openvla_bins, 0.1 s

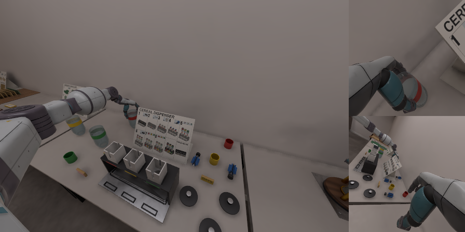R 569 169 320, -16 69 71, -58 -65 50, 60, tips 21 3 153, 21 112 154, 8 55 93. L -357 -16 991, -1 82 57, -64 44 -64, 82, tips 22 -7 153, 30 -109 155, 6 -110 155. Base. Camera 683, 0 -83 -56

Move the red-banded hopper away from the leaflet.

128 128 128 128 128 128 129 128 128 128 128 128 128 128 128 128 128 128 128 128 128 128 179 128 128 128 128 126 128 128 126 128 128 128 128
